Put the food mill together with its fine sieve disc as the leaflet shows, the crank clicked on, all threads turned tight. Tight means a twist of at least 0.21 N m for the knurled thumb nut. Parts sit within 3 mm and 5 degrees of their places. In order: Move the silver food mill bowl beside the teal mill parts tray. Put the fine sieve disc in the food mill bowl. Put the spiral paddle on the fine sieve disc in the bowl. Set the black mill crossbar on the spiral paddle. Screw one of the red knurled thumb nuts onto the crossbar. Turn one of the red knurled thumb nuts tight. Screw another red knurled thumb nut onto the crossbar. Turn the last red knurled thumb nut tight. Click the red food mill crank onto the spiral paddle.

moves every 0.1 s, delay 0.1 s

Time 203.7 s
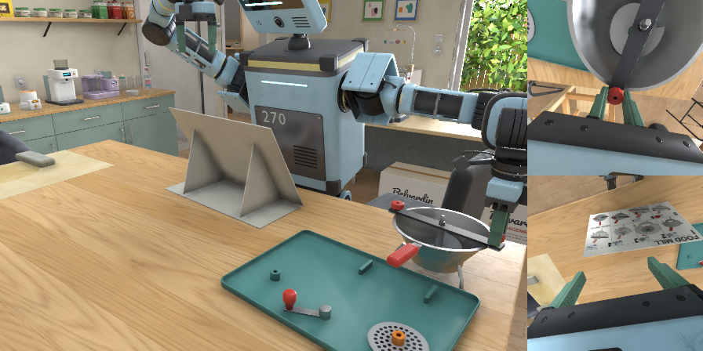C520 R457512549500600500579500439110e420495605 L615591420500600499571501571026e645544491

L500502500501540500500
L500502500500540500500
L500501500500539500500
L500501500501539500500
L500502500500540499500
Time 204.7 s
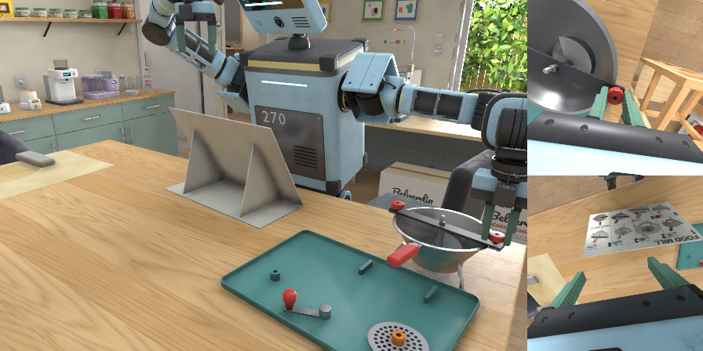C520 R457512549500600500579500439110e420495605 L615591420500600500576500435026e645544491

L500501500501540500500
L500501500500540500500
L500501500501539500500
L500502500501539500500
L500501500500539500500
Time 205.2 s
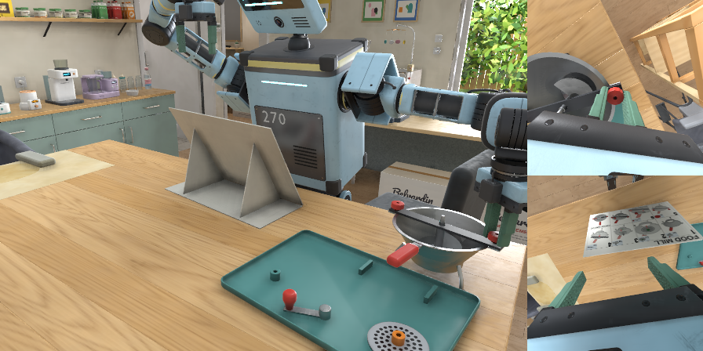C520 R457512549500600500579500439110e420495605 L615591420500600500511500401026e645544491

L500501500501540500500
L500501500501540500500
L500502500501539500500
L500502500501539500500
L500502500501540500500
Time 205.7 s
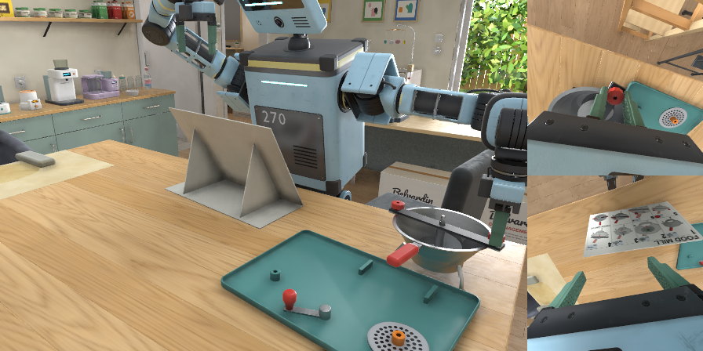C520 R457512549500600500579500439110e420495605 L615591420500600500441500419026e645544491

L500502500501540500500
L500501500501539500500
L500501500500539500500
L500501500500540500500
L500501500501537500500
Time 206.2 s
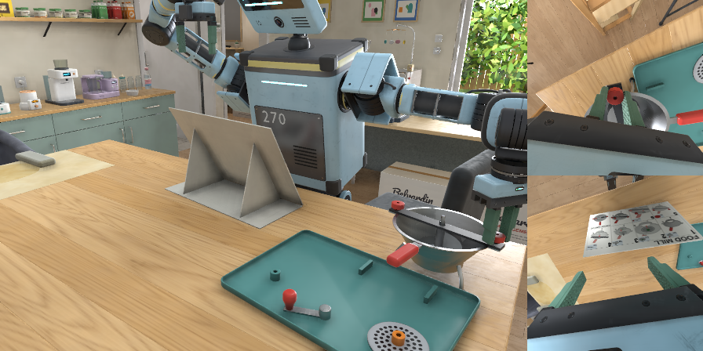C520 R457512549500600500579500439110e420495605 L615591420500600500402500482026e645544491

L500501500500523500500
hold
hold
hold
L500501500500477500510
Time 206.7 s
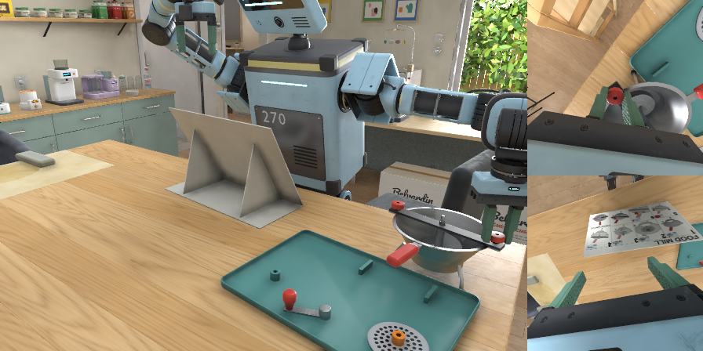C520 R457512549500600500579500439110e420495605 L615591420500600500401500517026e645544491

L499501500500455500509
L500500499500447500500
L500500500500446500500
L500500500500446499500
L500500500500447499500
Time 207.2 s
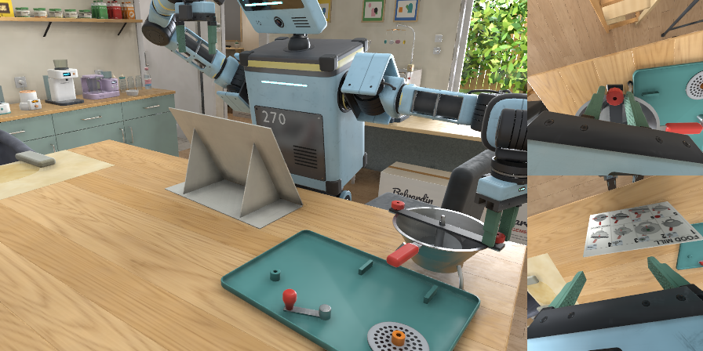C520 R457512549500600500579500439110e420495605 L615592420500600500416500446035e645545491

L500500500499447500500
L500500500499447500500
L500500500500447500500
L500500500500446500500
L500500500500446500500
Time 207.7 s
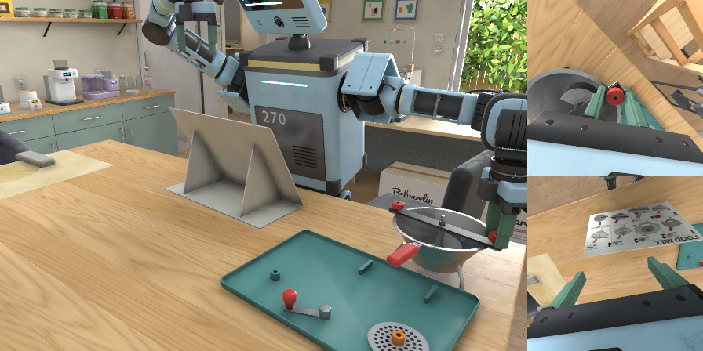C520 R457512549500600500579500439110e420495605 L615592420500600500501500400035e645545491

L500500500500446500500
L500500500500446500500
L500500500500446500500
L500500500500447500500
L500500500500446500500
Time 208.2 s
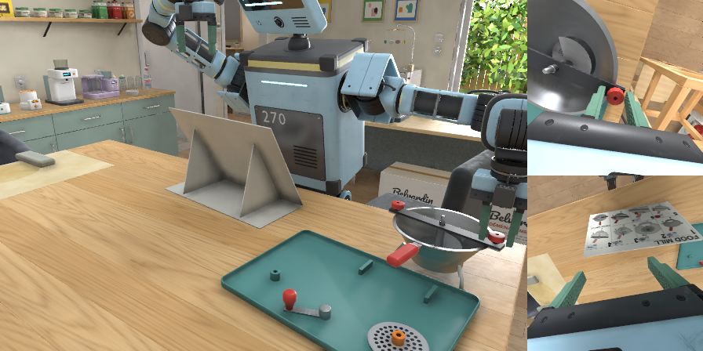C520 R457512549500600500579500439110e420495605 L615591420500600500586500449035e645545491

L500500500500447500500
L500501500500447500500
L500501500500446500500
L500500500500446500500
L500499500500447500500
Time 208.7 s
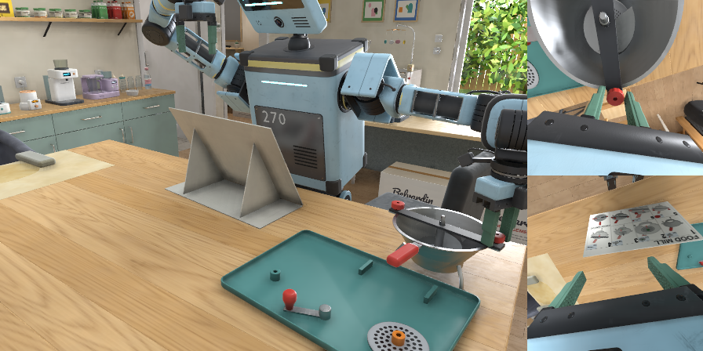C520 R457512549500600500579500439110e420495605 L615592420500600500589500546035e645545491

L500500500500447499500
L500500500500446499500
L500500500499446500500
L500500500499447500500
L500500500500446500500
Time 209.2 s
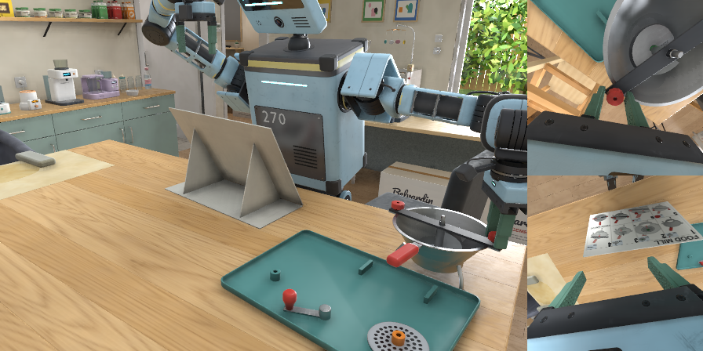C520 R457512549500600500579500439110e420495605 L615592420500600500508500600035e645545491

L500500500500446500500
L500500500500454500484
L500500500500492500500
L500500500500532500500
L500500500500551500500
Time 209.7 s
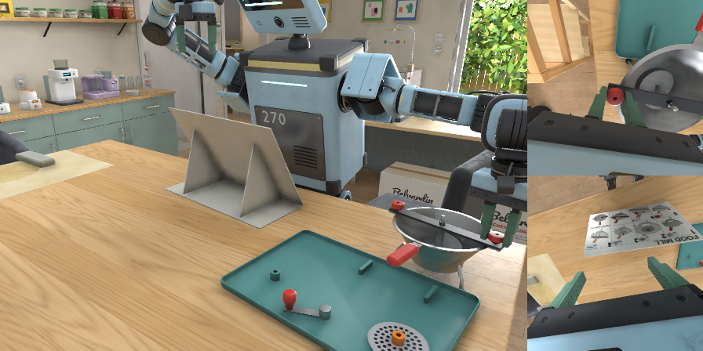C520 R457512549500600500579500439110e420495605 L615592420500600500439500579027e645546491

L500500500500554500500
L500500500500554500500
L500500500500554500490e500496499
L500500500500554500500
L500500500501554500500
